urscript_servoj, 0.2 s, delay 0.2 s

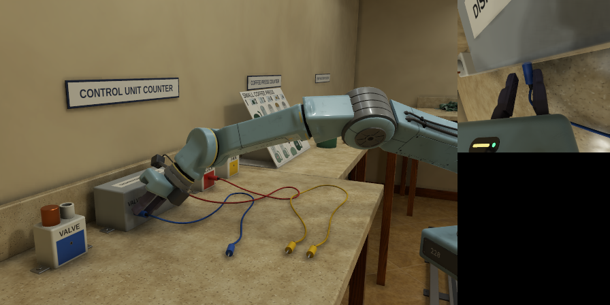R joints -7 67 -44 53 64 40 170, 871 -124 39, 70 -5 -71, -56 -66 -51, 25. Torso joints 462. Camera 867 686 336, -21 -95 -21, -98 22 0
servoj([-0.1164, 1.1732, -0.7697, 0.9317, 1.1095, 0.7020, 2.9746])
rq_move(168)
set_torso([0.462])

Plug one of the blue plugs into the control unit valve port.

servoj([-0.1232, 1.0995, -0.7269, 1.0330, 1.1214, 0.6935, 2.8534])
